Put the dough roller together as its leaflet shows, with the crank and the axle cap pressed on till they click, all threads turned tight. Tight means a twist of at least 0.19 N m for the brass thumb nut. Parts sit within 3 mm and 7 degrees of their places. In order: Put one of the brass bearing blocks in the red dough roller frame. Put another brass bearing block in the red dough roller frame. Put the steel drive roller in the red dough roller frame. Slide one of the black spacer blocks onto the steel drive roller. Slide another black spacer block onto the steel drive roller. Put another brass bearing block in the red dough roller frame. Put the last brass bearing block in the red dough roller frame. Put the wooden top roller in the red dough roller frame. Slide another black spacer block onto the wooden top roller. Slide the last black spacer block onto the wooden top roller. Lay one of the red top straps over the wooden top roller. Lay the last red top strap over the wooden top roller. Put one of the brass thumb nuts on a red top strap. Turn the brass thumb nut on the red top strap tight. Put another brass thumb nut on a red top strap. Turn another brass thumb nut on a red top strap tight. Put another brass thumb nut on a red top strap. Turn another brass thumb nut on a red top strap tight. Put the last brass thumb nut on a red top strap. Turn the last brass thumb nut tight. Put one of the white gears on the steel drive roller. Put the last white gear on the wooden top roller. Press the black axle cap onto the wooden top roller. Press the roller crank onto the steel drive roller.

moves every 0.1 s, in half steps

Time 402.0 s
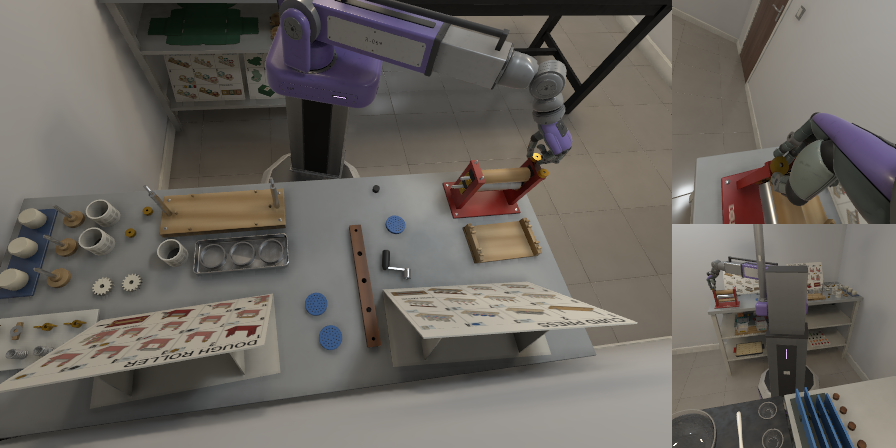C565 R646668382500600500576500435016t510528621i524559622m506560623r492529567l483531558e599619408

R498498498498574500500t510528488i498489496m500485492
R498496498498568502500t513529488m499483492r500500497
R498496498498544502500
Rt515529487m498481491
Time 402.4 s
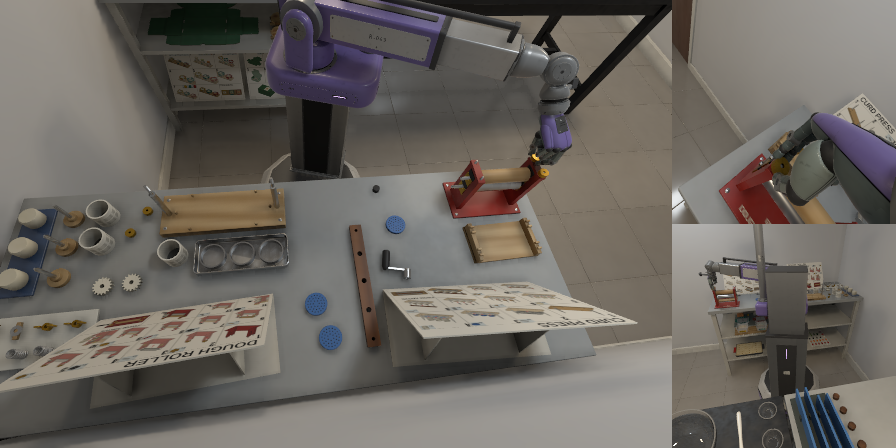C565 R646668382500600500541500409015t510529621i524556621m506561623r492529565l484531557e607619415

R496498497500504500500
hold
Rt512530487m494480490
R498498498500512500500
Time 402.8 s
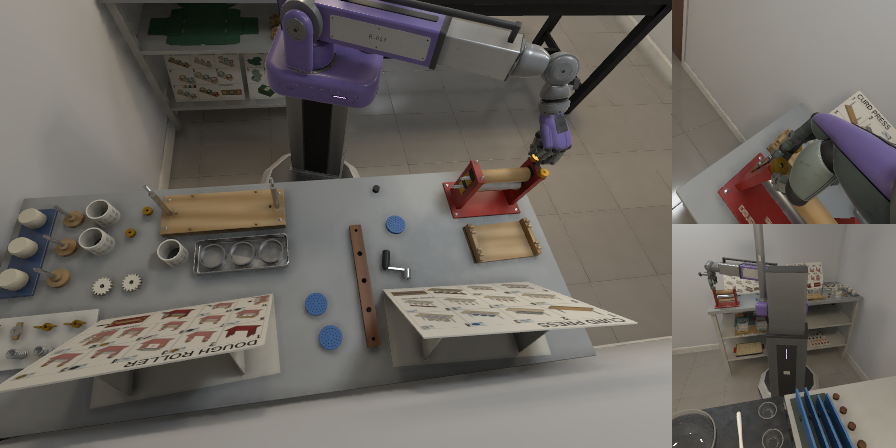C565 R646668382500600500540500408016t511528621i524557621m511561623r492529565l484531557e607619415

R498498498500534500500t513530487i497492498
R496498497500548500500
R496498497500554500500t514530486m495479489
R496498497500544500500
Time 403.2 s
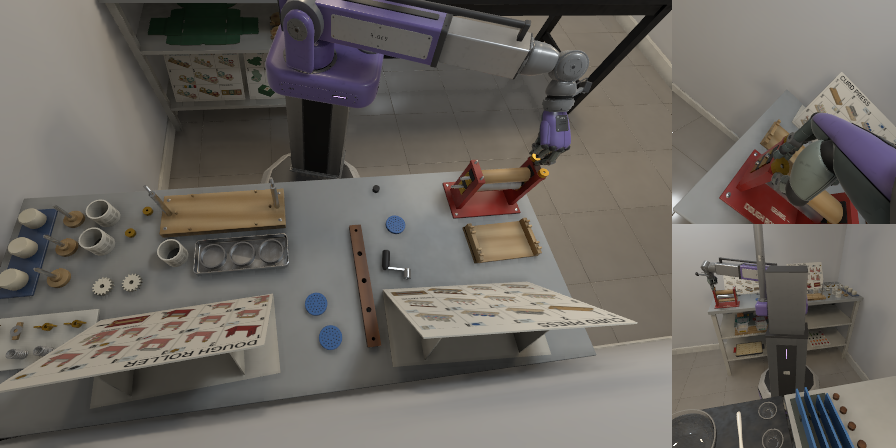C565 R646668382500600500517500402016t510528621i523556622m510562624r492529565l484531557e614619417

R494498497500524500500t517531486
Ri498492497m502484492
hold
hold
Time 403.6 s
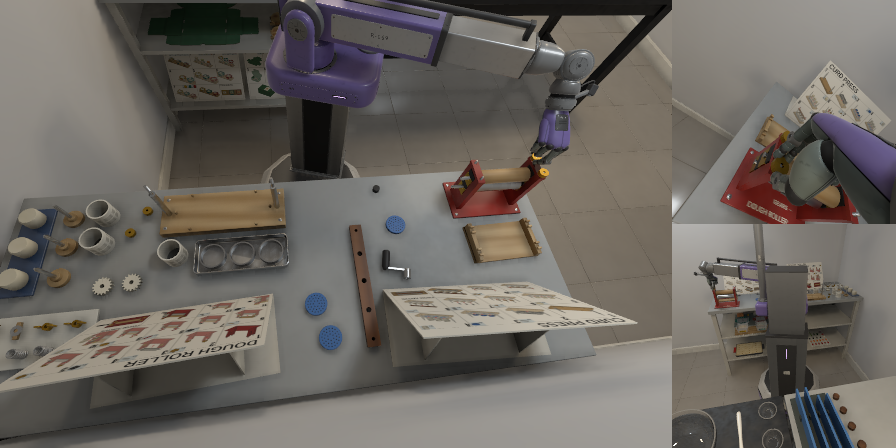C565 R645668382500600500503500400016t513528622i524559622m507560623r492529565l484531557e616619418

R500498498500524500500t514531486i497488496m498482491
R502498498500544500500
R502498498500554500500
R502498498500550500500t515532486i498489497m494481490
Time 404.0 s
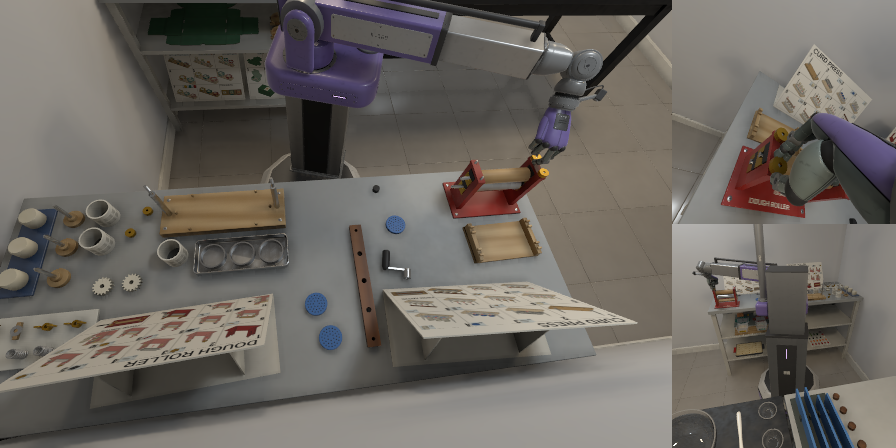C565 R645668382500600500483500401017t512528622i523559622m510560623r492529565l484531557e623619417

R502498498500534500500
Rt509527489i499492498
Rt498519491i499493497m494479488
Rt491506497i499494498m496489494
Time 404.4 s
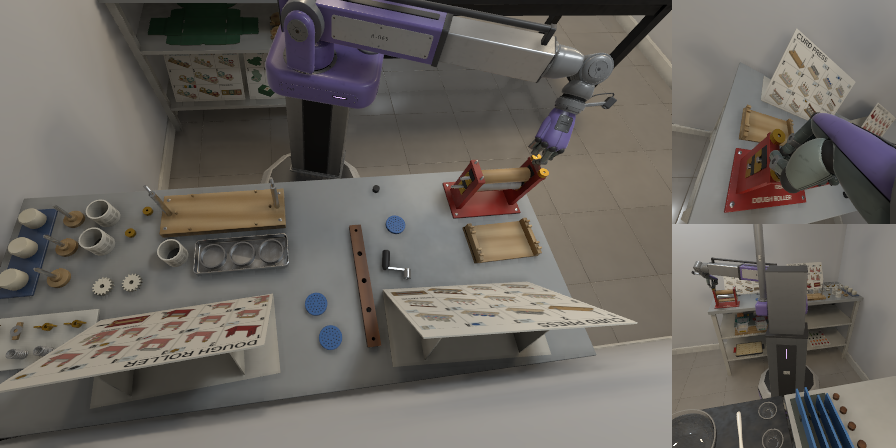C565 R645668380500600499464499407000t528549614i522554621m509556621r492529565l484531557e627619416

R499496508t491511496i499489496m496485494
Rt492508498i499491497m497487495r499500499l500500502
R499498508t491495503i501501500m498498498r499500503l500500506
Rt488480506i501516502m500512500r499502510l500501510
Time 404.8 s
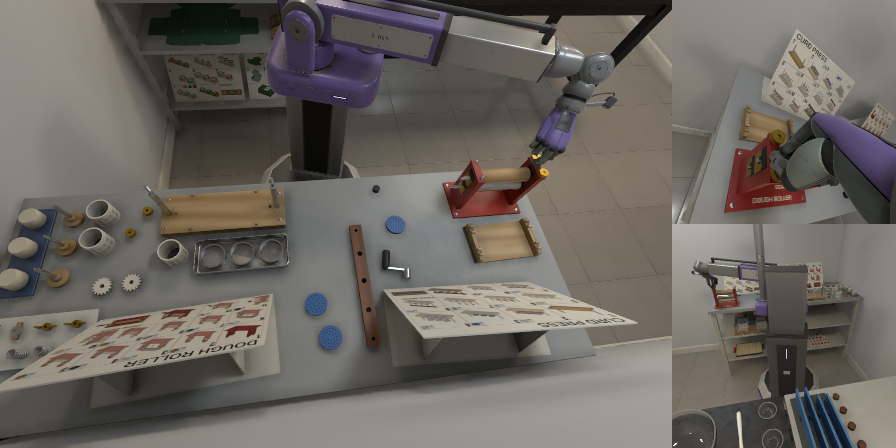C565 R645668380500600499464499407000t527549616i522556621m505556623r492529566l483531558e627619416

Rt490474506i502520502m501515500r500501508l500500508
R495498507t489472507i501512501m500514501r500501504
Rt487472506m500507500r500501503l500500502
R493500507t486472505m500502500r500501503l500500502
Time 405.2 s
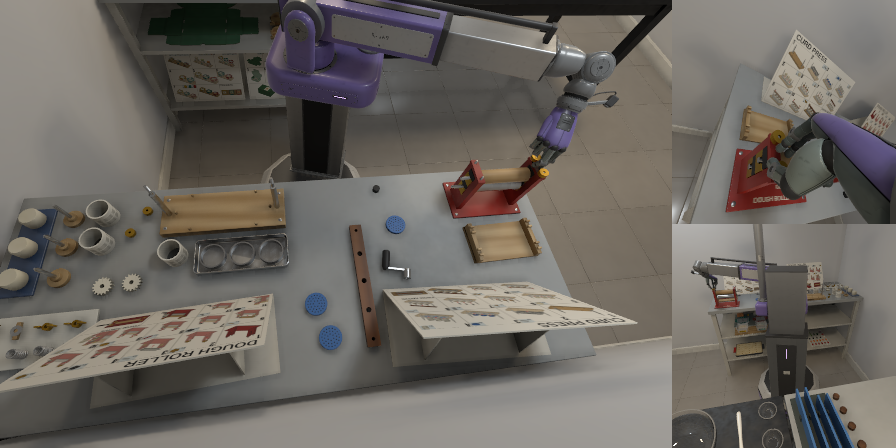C565 R646667380500600499464499407018t527538617i524569623m506572623r492530575l483531566e628618416

R495500509t484470505i500503500r500501503l500501502
R495496509t482472503i500504500l499501504
R498486502t495499500i500501500
R498476498t503511500
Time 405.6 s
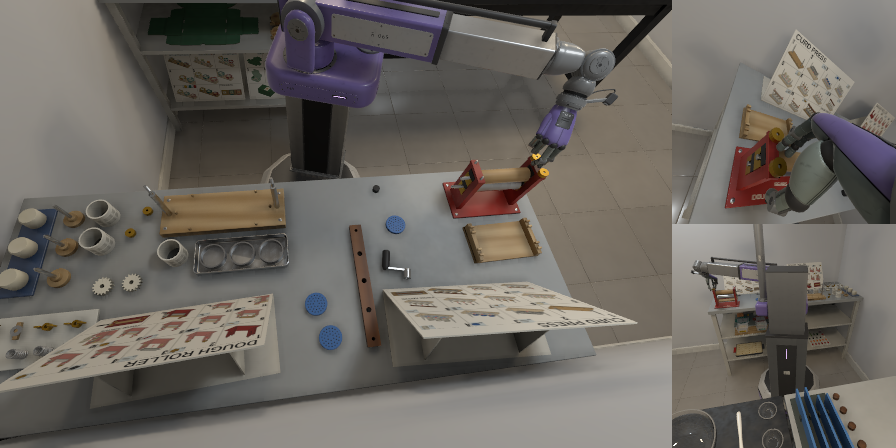C565 R645666382500600499464500407048t509509622i524573623m506572623r492531578l482532570e627618417

R498470498t505513500
R498474500
R498484500
Rt501502500
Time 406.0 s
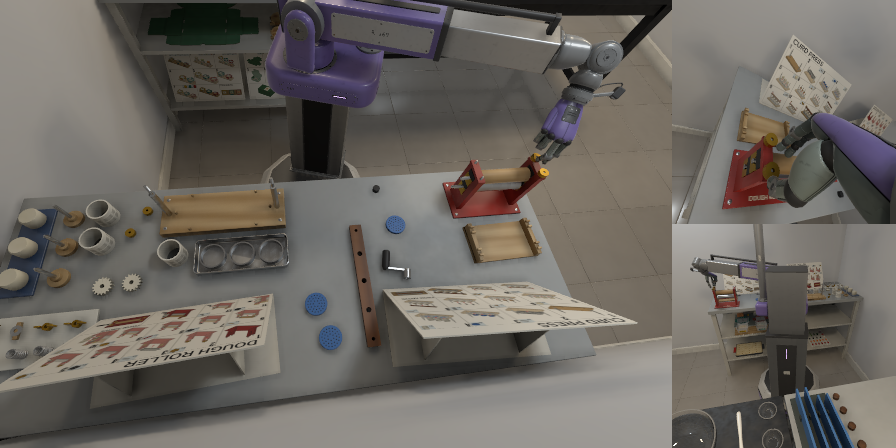C565 R645662382500600500464500407036t514522622i524572623m506572623r492531578l482532570e627614417

hold
hold
R495482495502500500500t501499500i500501500m500501500
R491464489504498503500
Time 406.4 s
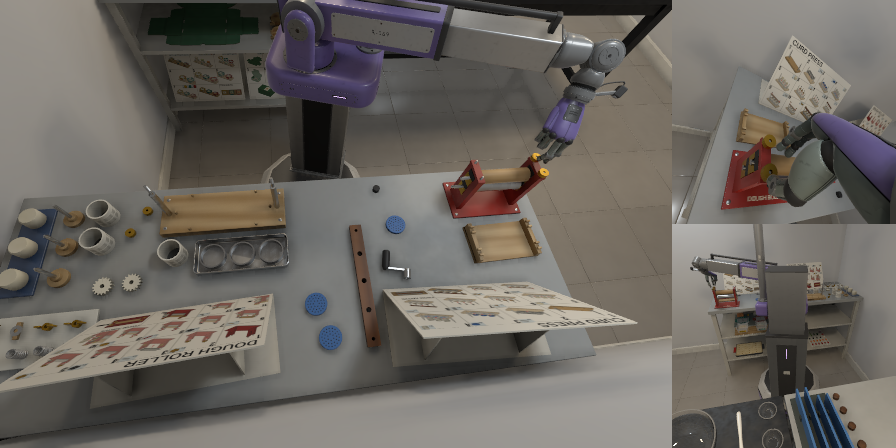C565 R645661381500600500464500407035t515523622i524573623m506572623r492531578l482532570e627613416

R478460469505496505500
R463468448509496507500
R442488425517494508500
R429506414521490511500
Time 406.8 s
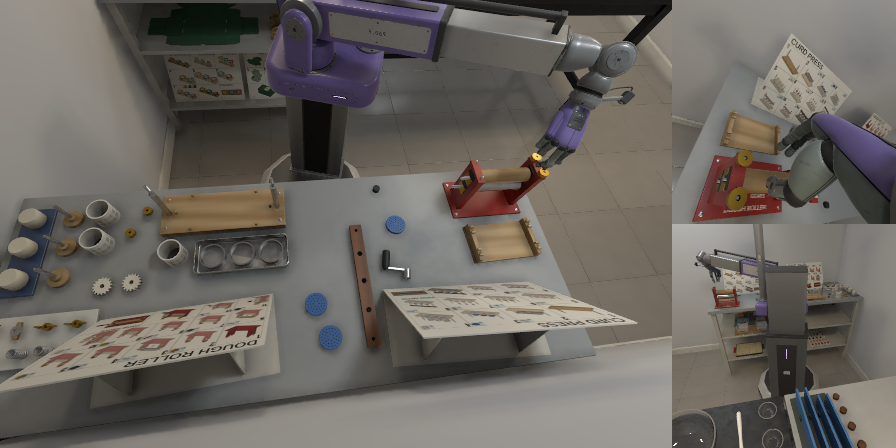C565 R636655369494599510468507406036t515522622i524573623m506573623r492531578l482532570e622606405

R420522408521488511500
R414530408521490509500
R407534409521490507500
R403534412522488505500
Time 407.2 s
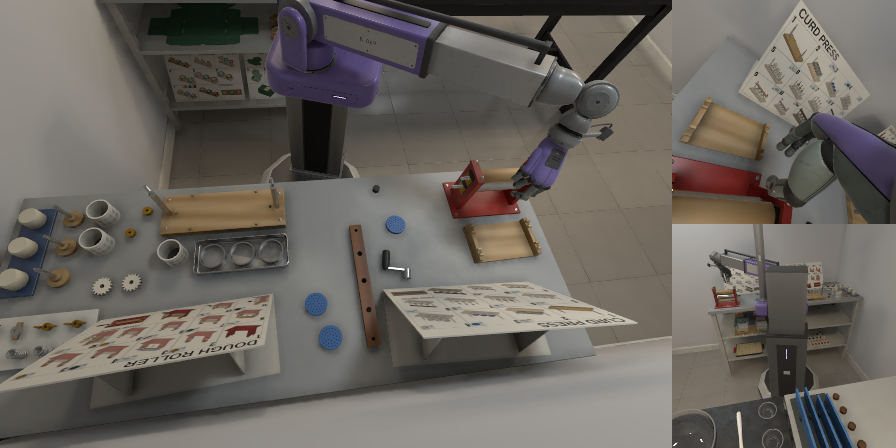C565 R617662351487596524475521405037t515522622i524573623m506573623r492531578l482532570e608609383

R398532418522488503500
R398530421522488503500
R393530425520486501500
R391528429520486499500
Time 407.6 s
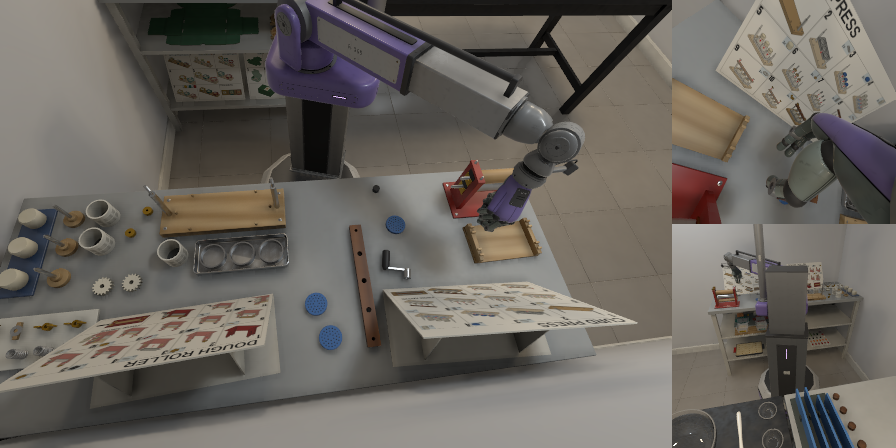C565 R596668336483591538484536408037t515522622i524573623m506573623r492531578l482532570e589614362

R388528436519486496500
R385528438517486496500
R383526444515486494500
R380524447515486492500
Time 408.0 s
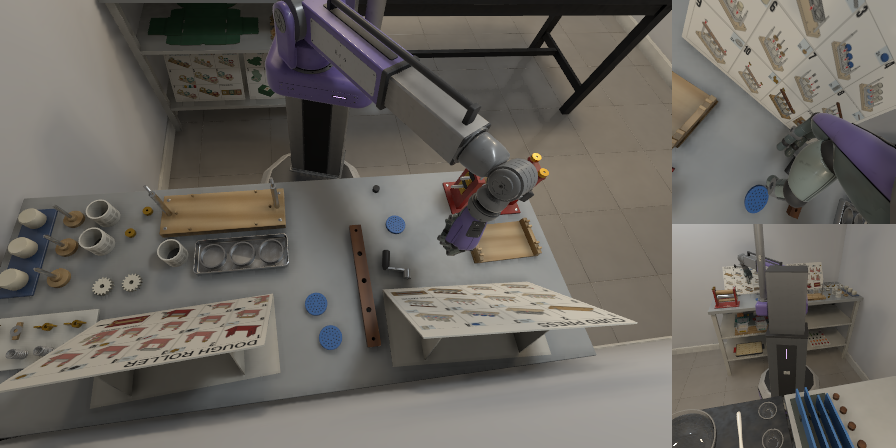C565 R571674324482586548495548412037t515522622i524573623m506573623r492531578l482532570e567618346

R377524453515486490500
R379522457514486490500
R380520463510488489500
R381520468508488489500
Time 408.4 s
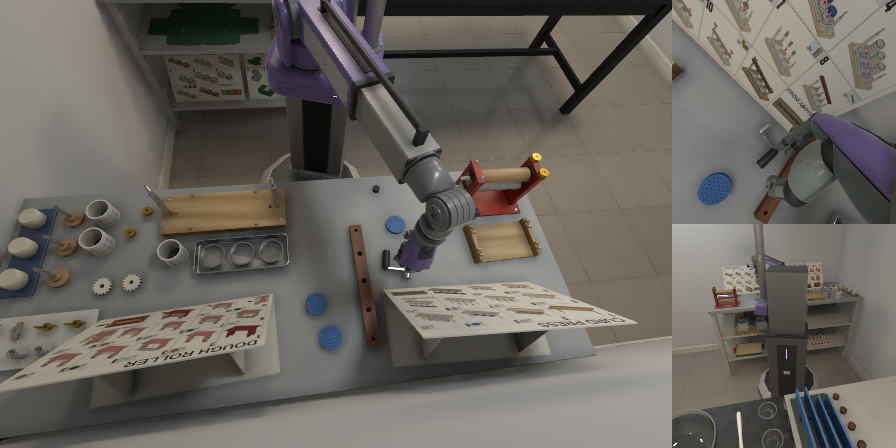C565 R546679315485583554507556417037t515522622i524573623m506573623r492531578l482532570e541622335

R394518476506488489500
R408514481505490491500
R427510490503492492500
R445506492501494494500
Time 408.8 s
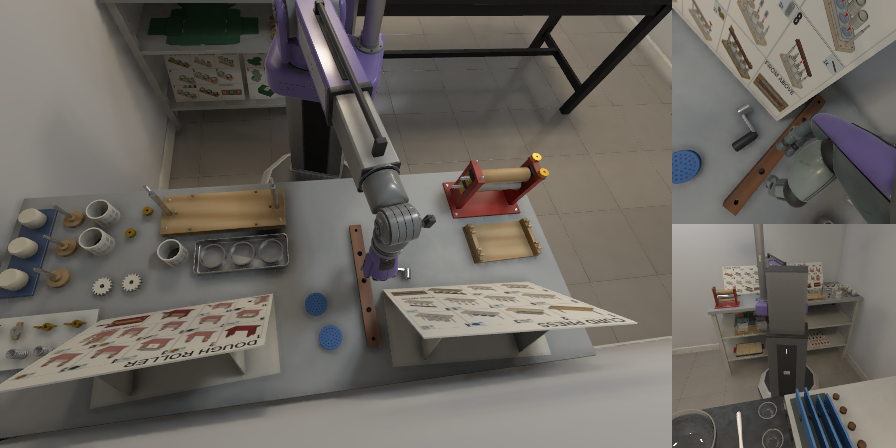C565 R529682312487582556517557420037t515522622i524573623m506573623r492531578l482532570e522625330

R468502498
R488500500
R498498502500500500500
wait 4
R499498504
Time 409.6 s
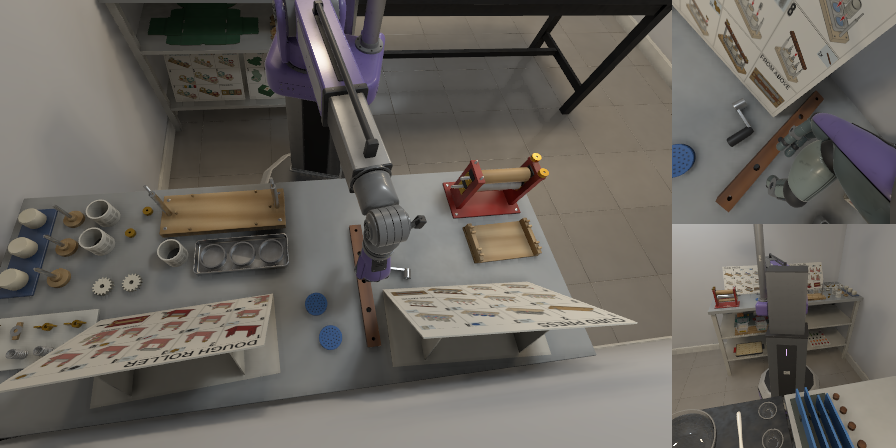C565 R526683311487582556518557420037t515522622i524573623m506573623r492531578l482532570e518626329

hold
hold
hold
B499496500
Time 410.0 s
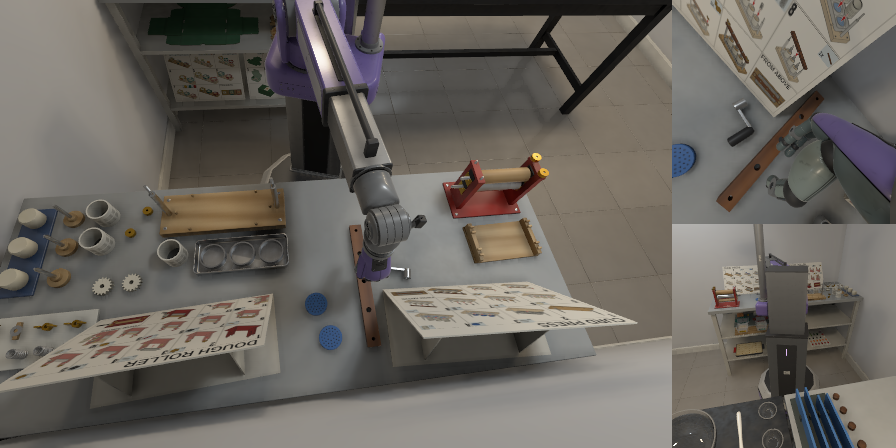C565 R527683312487582556518557420037t515522622i524573623m506573623r492531578l482532570e518626330

B497485500
B494470500
B491457500
B489449500
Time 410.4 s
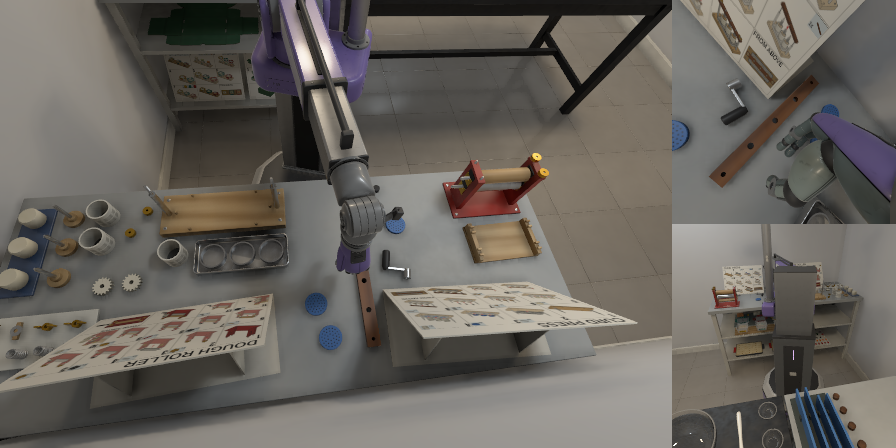C565 R513683317487582556518557420037t515522622i524573623m506573623r492531578l482532570e506626334

B488446500
B489449500
B491458500
B494472500
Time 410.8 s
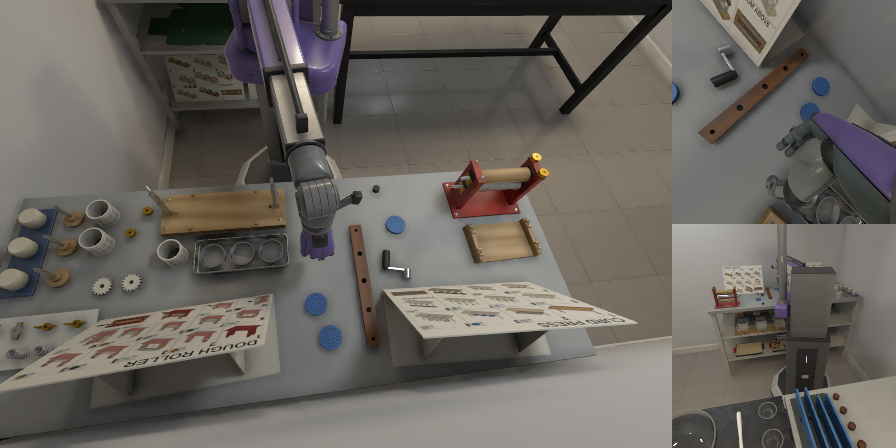C565 R494683324487582556518557420037t515522622i524573623m506573623r492531578l482532570e487626342

B498488500
hold
hold
hold
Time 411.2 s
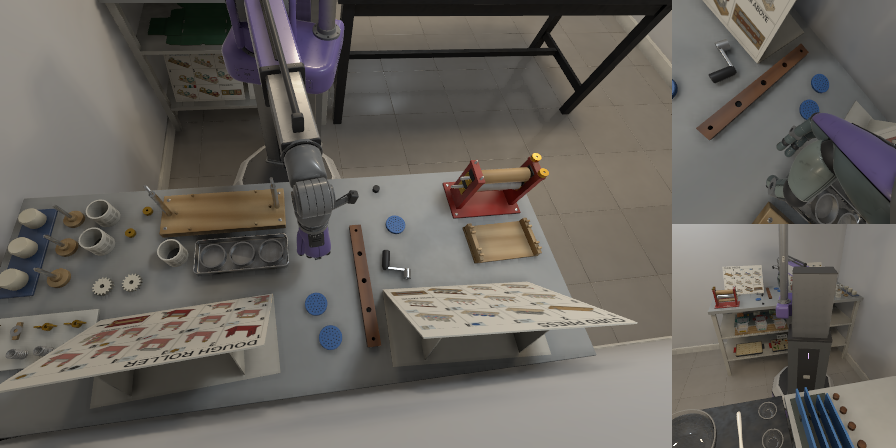C565 R493683325487582556518557420037t515522622i524573623m506573623r492531578l482532570e484626343

hold
hold
hold
R479498491497498495500
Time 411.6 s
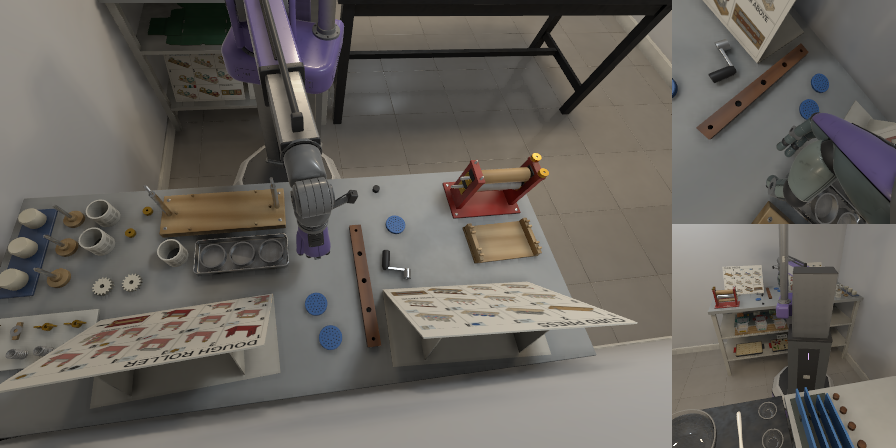C565 R493683324487582556518557420037t515522622i524573623m506573623r492531578l482532570e484626343

R458498480491496493500
R438498469487494490500
R420498463484494488500
R401496456478492487500
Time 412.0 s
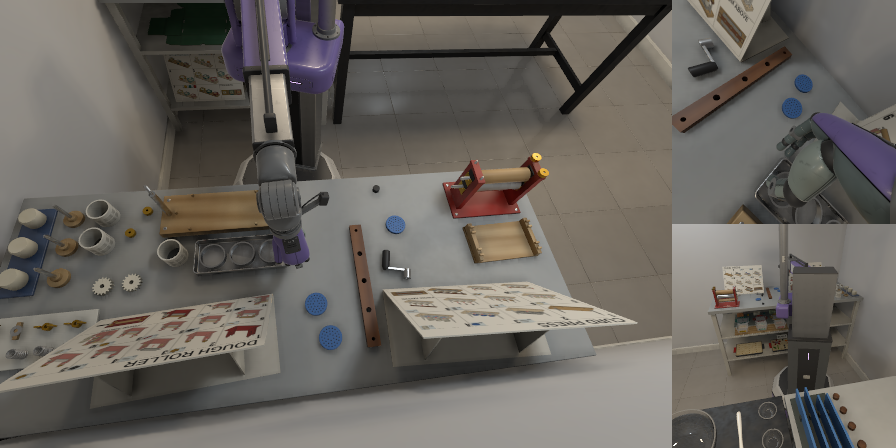C565 R479683317491588547526547416037t515522622i524573623m506573623r492531578l482532570e471626341

R383494454471492488500
R371490454469494492500
R366488460467494493500
R363486465466496495500
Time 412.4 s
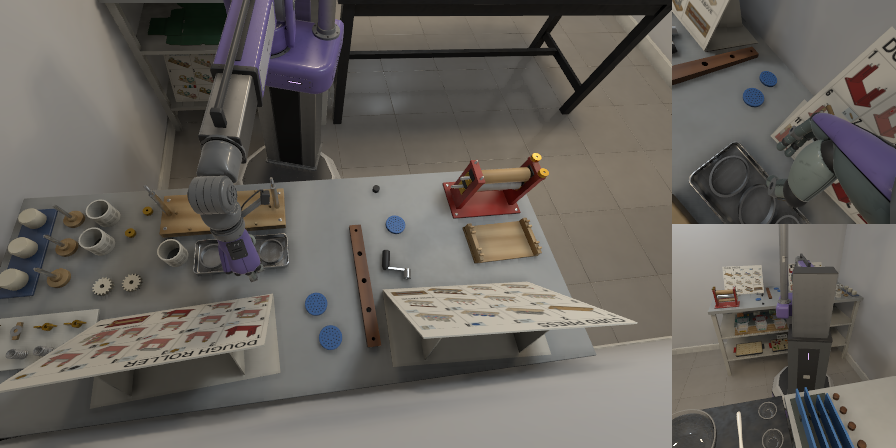C565 R453681307495597526533526409037t515522622i524573623m506573623r492531578l482532570e446626343

R362484475468496500500
R358484489471496502500
R358486505477496505500
R360490523483496504500
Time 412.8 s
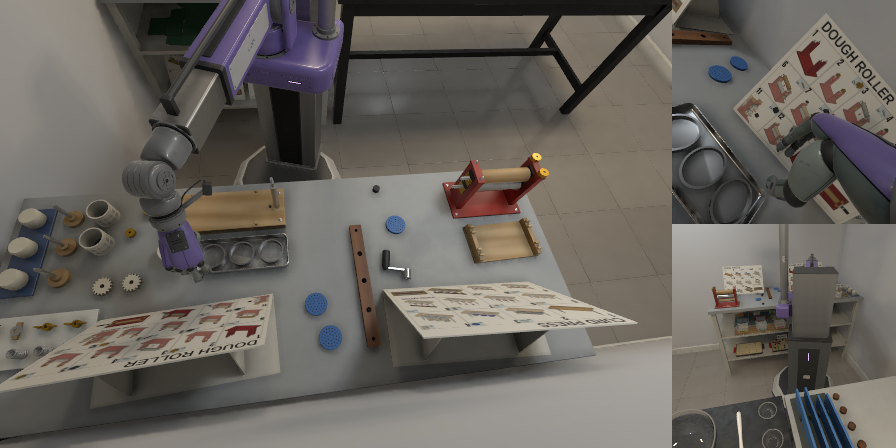C565 R423679305494600507535509407037t515522622i524573623m506573623r492531578l482532570e422626349

R363494540490494503500
R371498559496492501500
R379500576500490500500
R389500588502486498500
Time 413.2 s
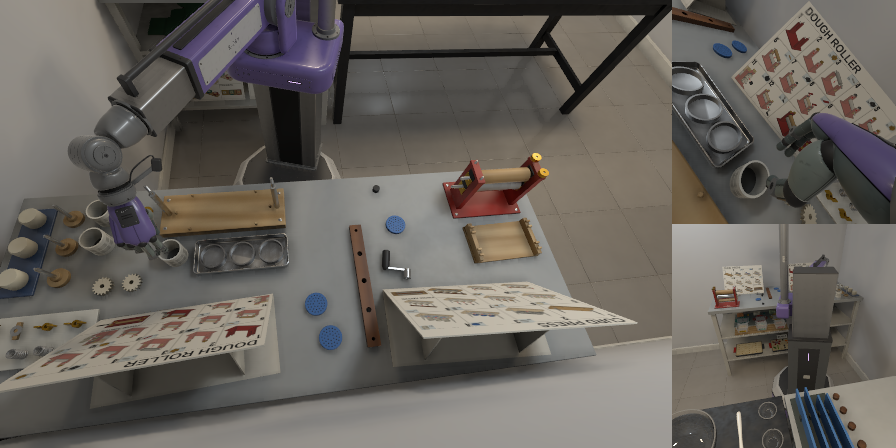C565 R400679316493600504540506409037t515522622i524573623m506573623r492531578l482532570e399627361

R394500597505482497500
R401500604503482494500
R407504606501482492500
R418524602497482494500
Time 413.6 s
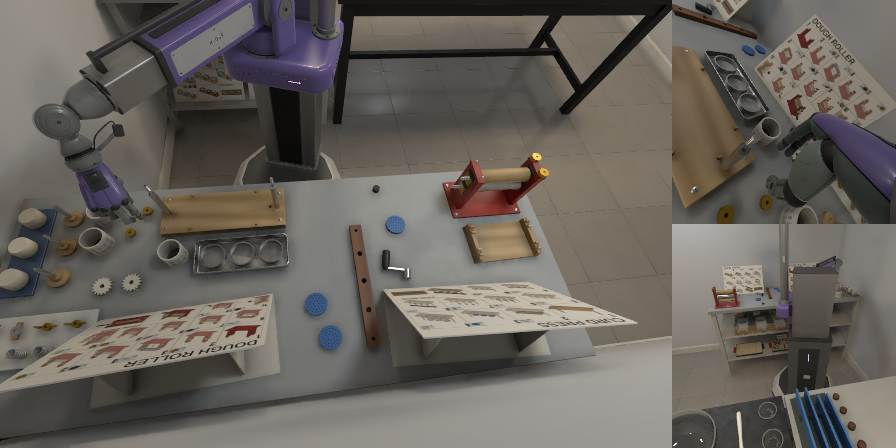C565 R377680339497600502553503415037t515522622i524573623m506573623r492531578l482532570e378628377

R431546590497482494500
R457564561499488496500
R477570535500494498500
R492560517500496500500
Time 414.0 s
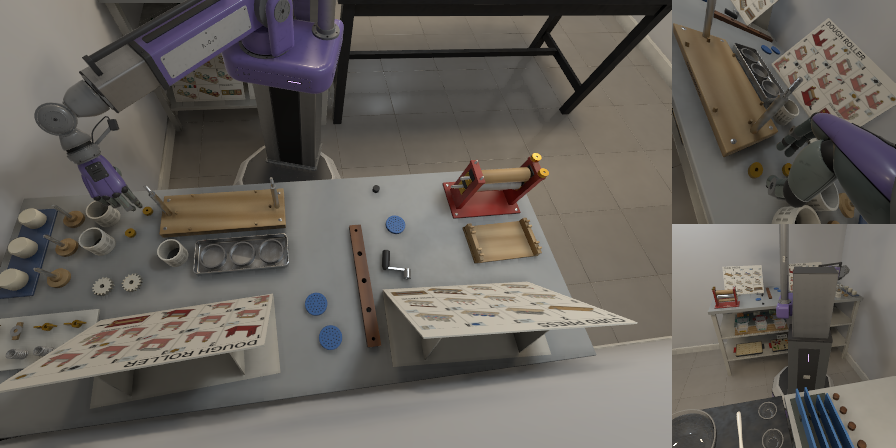C565 R369693351500600500559500420037t515522622i524573623m506573623r492531578l482532570e367639389

R499544508
R501522504
R502508502
hold
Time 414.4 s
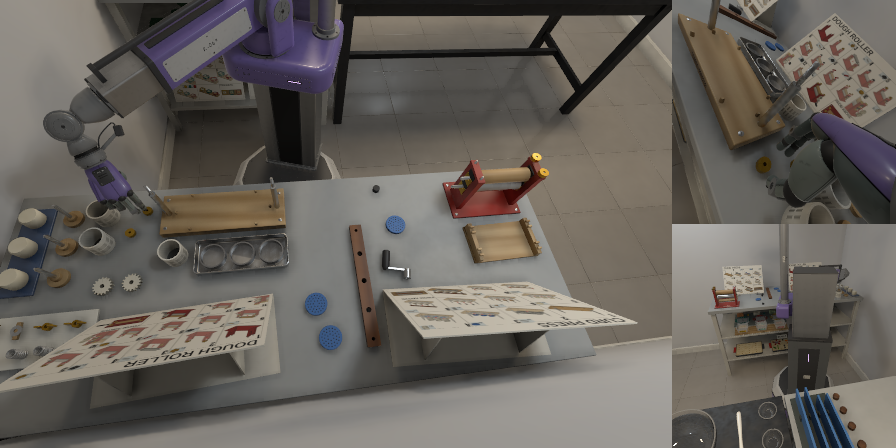C565 R369697351500600500560500420037t515522622i524573623m506573623r492531578l482532570e367644389

hold
hold
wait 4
R510514499t500502500i500497500m500499500
R517528496t500507498i500494499m500497499r500500499l501500500
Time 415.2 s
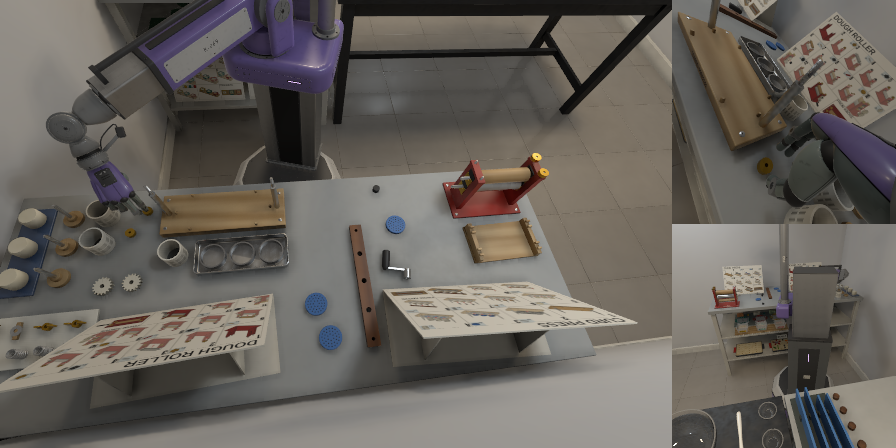C565 R370699351500600500560500420034t515523622i524572623m506573623r492531578l482532570e367645389

R515540496t500502500i500498500m500499500r499500500l501500501
R508542499m500498500
R504536501
R502526500m500499500
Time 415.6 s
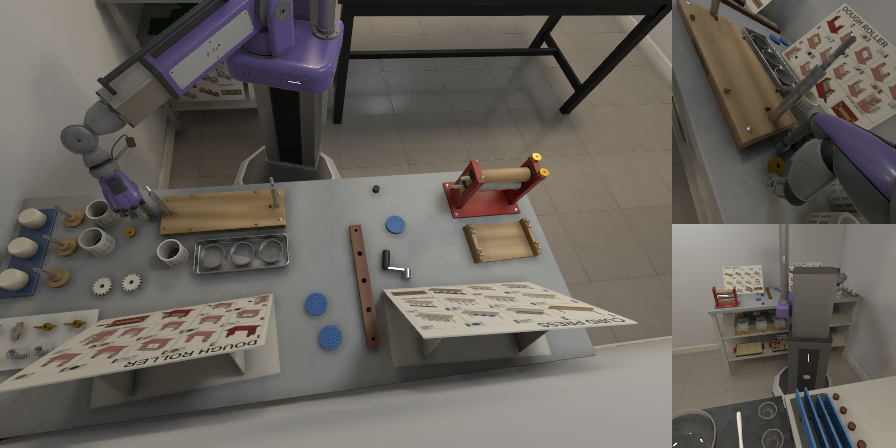C565 R372707350500600500560500420031t515524622i524571623m506570623r491531579l482532571e369652389

R500514502r500500499
hold
hold
hold
Rt500503500i500494500m500497500
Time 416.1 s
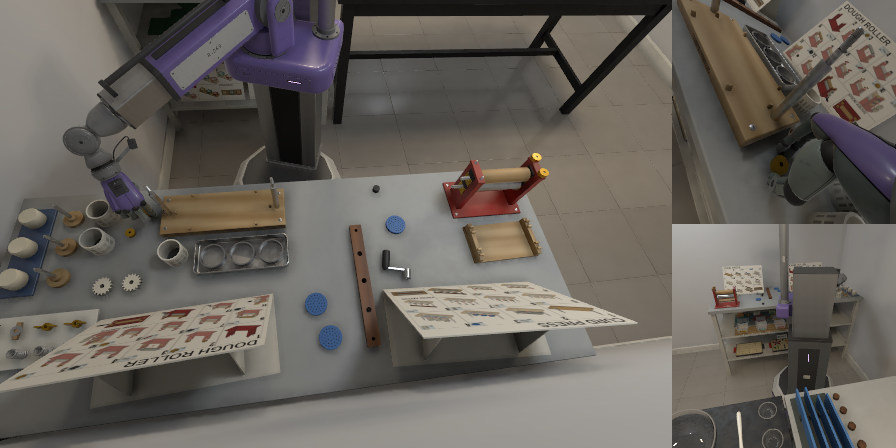C565 R372708351500600500560500420030t515525622i524571623m506570623r491531578l482532571e369653389

Rt500505500i500493500m500495500
Ri500492499
Rt500505500i500493499m500495500
Rt500505500i500495499m500495500
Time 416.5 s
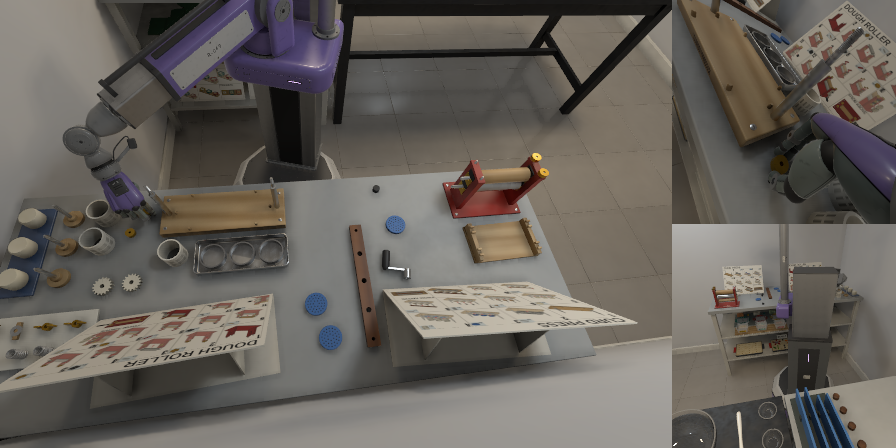C565 R372708351500600500560500420020t515528623i524562623m506564623r491531578l482532571e369653389

Rt500501499i500501500m500495500
Rt500503499i500501500m500499500
Rt501511497i499497499m500497498r500499498l501500499
Rt501518494i498492498m500494497r501499496l501499497
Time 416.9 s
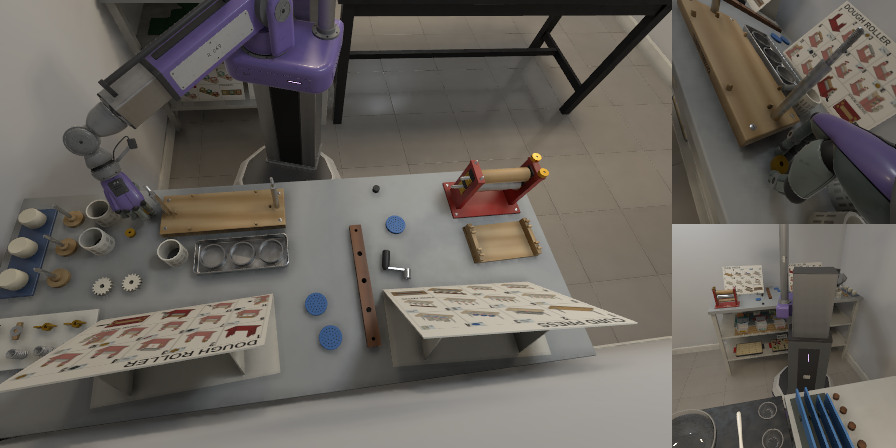C565 R372708351500600500560500420018t515529622i524562622m506563623r491531578l482532570e369653389

Rt502522493i498490498m499491496l502499496
Rt502520493m499490496r500499496l502500496
Rr500499496l502500496
Rr500499496l501499496
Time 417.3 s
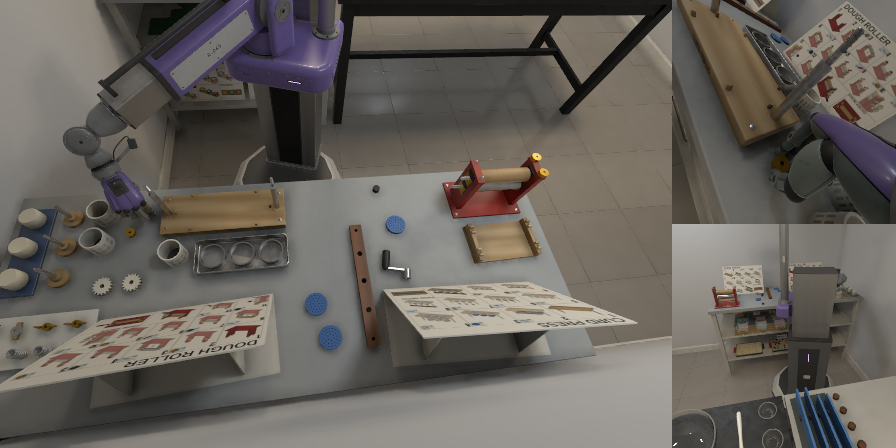C565 R372708351500600500560500420017t515530622i523561623m506563623r492530573l483531564e369653389

Rt501517494i499492498m500491496r500499496l501499496
Rt501519493i499491498m500490496r500499496l501499496
R500496500r500499496
R500480500t501516494i499493498m500492496r500499496l500500498
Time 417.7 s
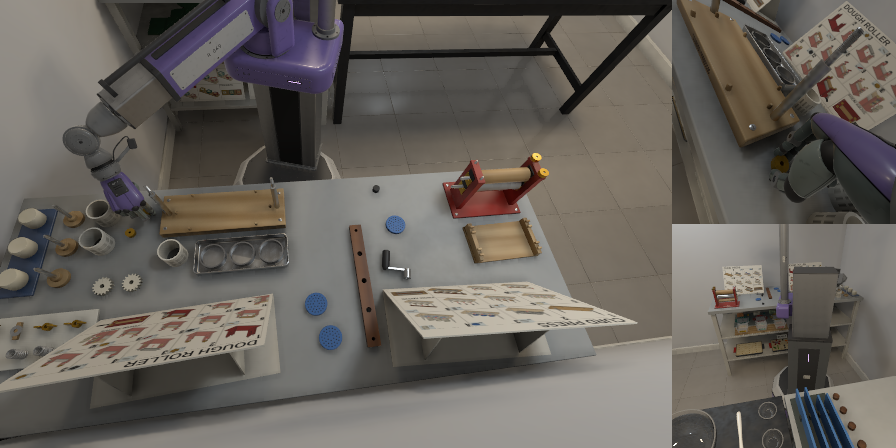C565 R372708351500600500560500420016t515530622i524560622m506563623r492529569l484530560e369653389

R500458498r500499496
R498436498r500500496l500501499
R497418495m499492497
R497400490
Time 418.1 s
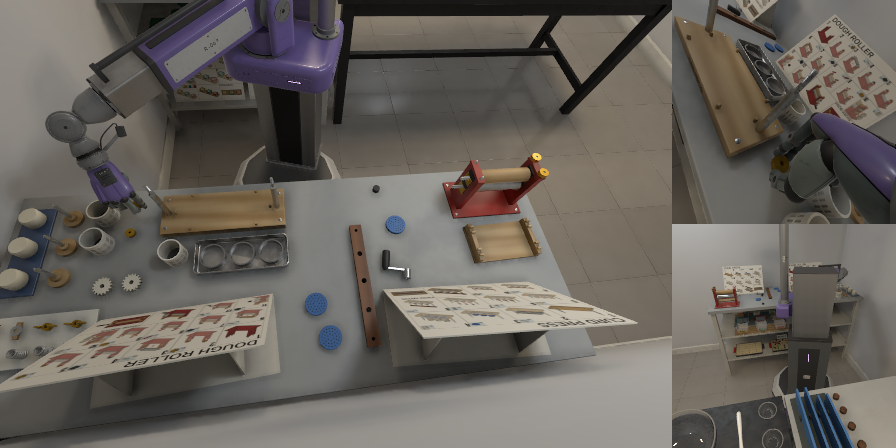C565 R371693350500600500560500420017t515530622i524560622m506563622r492528566l483530558e369643388

R506388483498500502500t502518494i498492498m500491497r500500497l500501499
R527386467496496501500t502519493m500490496
R549396450495492503500
R578422434496486501500
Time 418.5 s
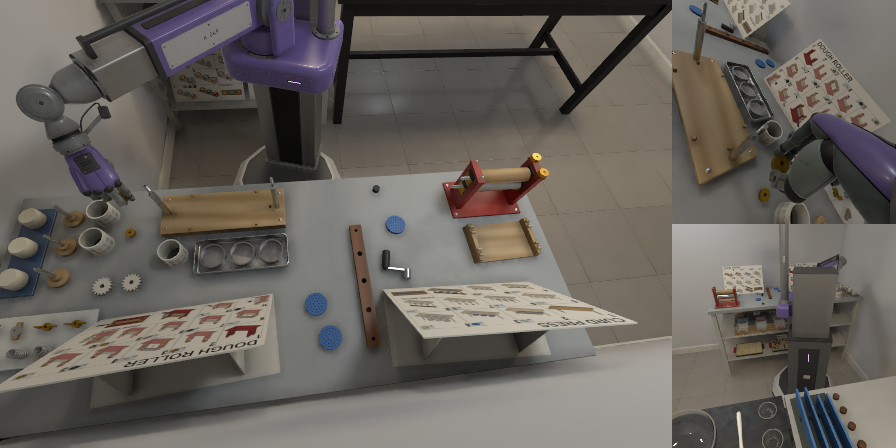C565 R378671341497600497563500422017t515530622i524560622m506563622r492528564l483531556e373624383

R599448427498482502500
R611472428498478500500
R616486431498476498500
R622492438498476498500
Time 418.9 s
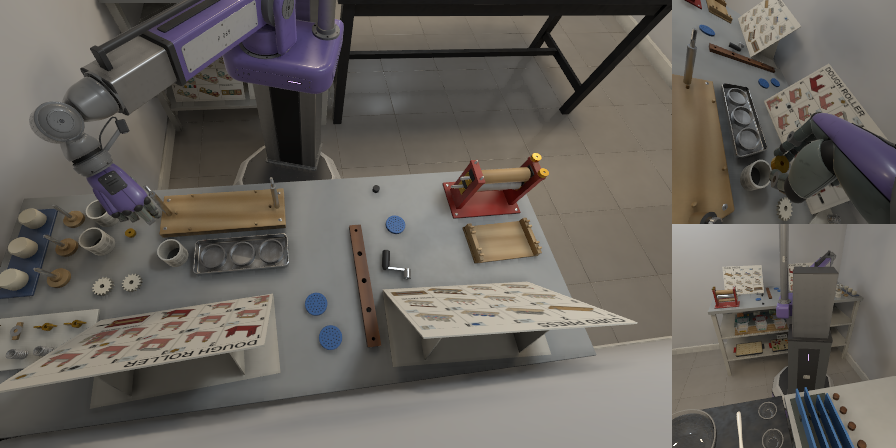C565 R401666326498600497574499433017t515530622i524561622m506563622r492528564l483531556e388618368

R625492442500478498500
R628492449500478498500
R627494455498476498500
R630494461498476498500
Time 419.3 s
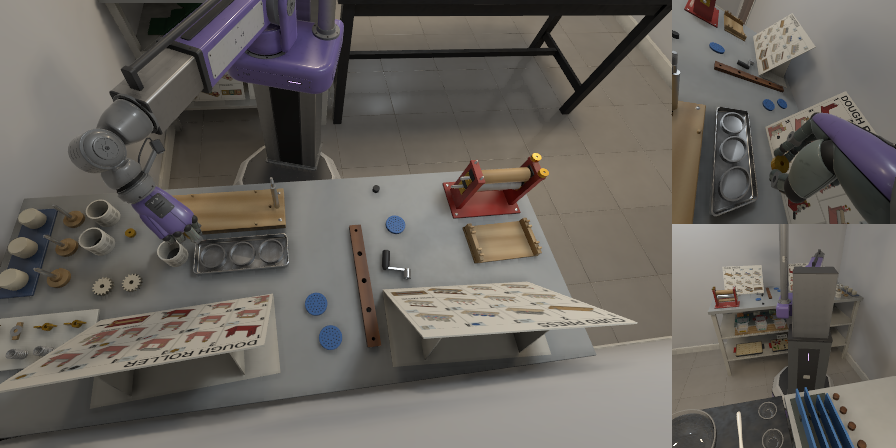C565 R427665315498600497584500446017t515530622i524561622m506563622r492528564l483531556e407617354

R634494468500476498500
R635494474500478498500
R636494478500478498500
R635492486498478498500
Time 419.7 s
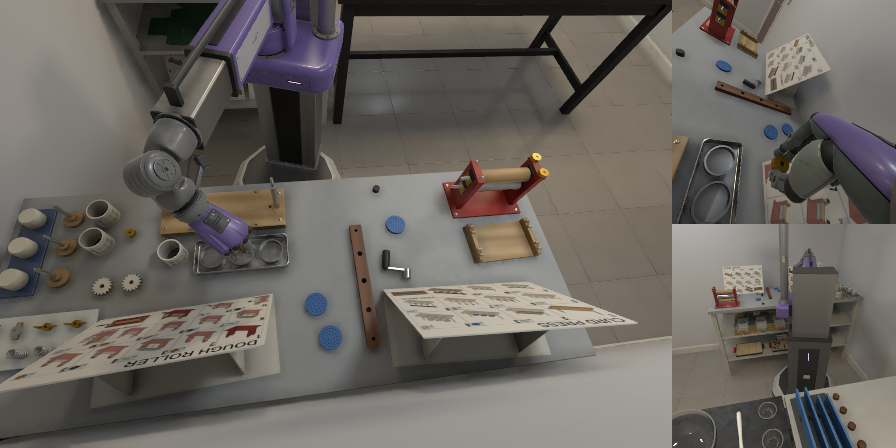C565 R455664309499600497592500460017t515530622i524561622m506563622r492528564l483531556e429616344

R636492492498478498500
R633494498500478498500
R637494503500478498500
R636492508500478498500
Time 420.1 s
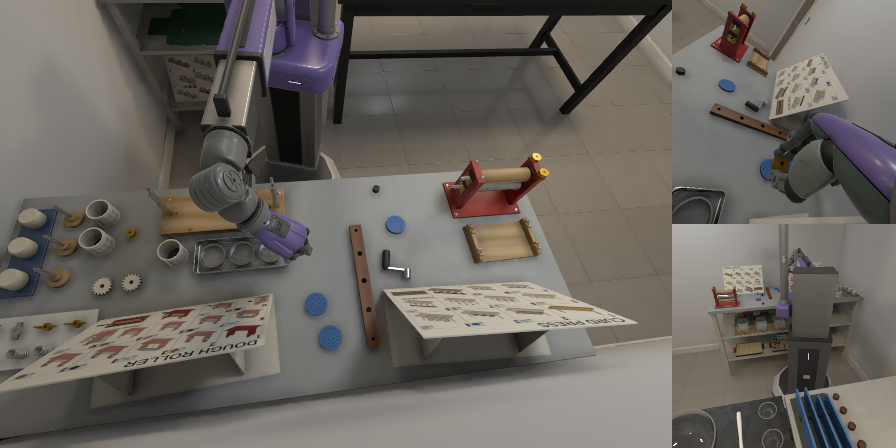C565 R484662308500600497597500475017t515530622i524561622m506563622r492528564l483531556e452615338

R635492514500478498500
R633492520500478498500
R632492526500480498500
R631492532500480498500
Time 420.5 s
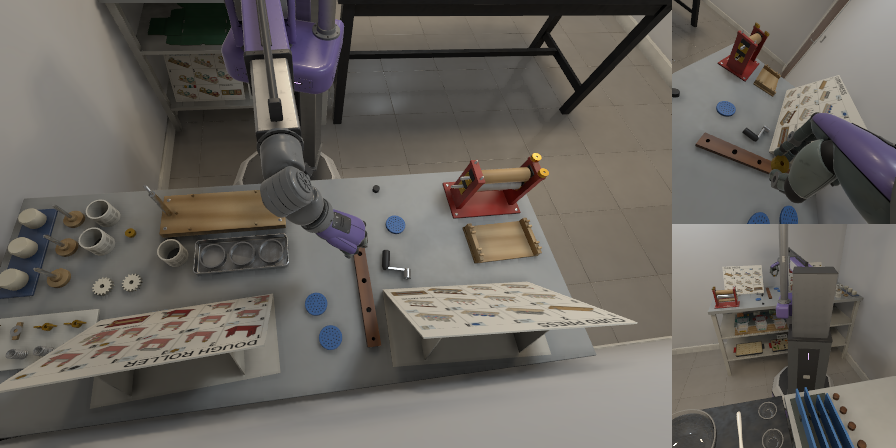C565 R512661312500600498600500490017t515530622i524561622m506563622r492528564l483531556e476613336

R628492538500478498500
R627492544500478498500
R625492547500480498500
R622490553500480498500
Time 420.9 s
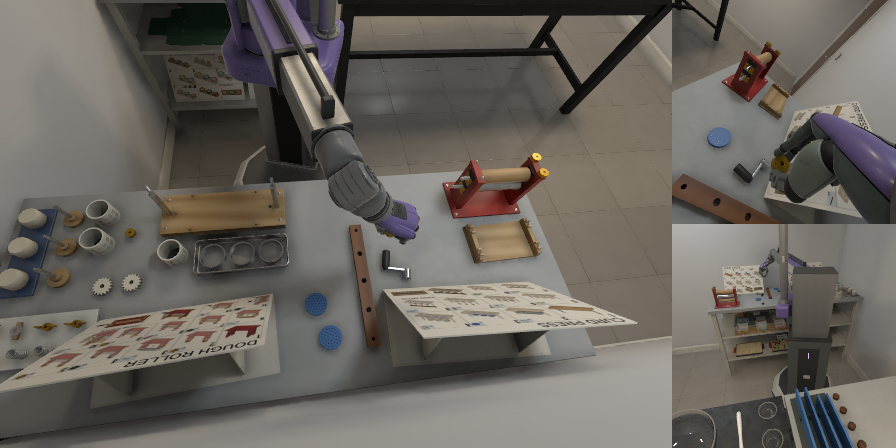C565 R539660320500600498600500506017t515530622i524561622m506563622r492528564l483531556e499612339

R623490557500480498500
R621492563500480498500
R620492569500480498500
R615490572500480500500
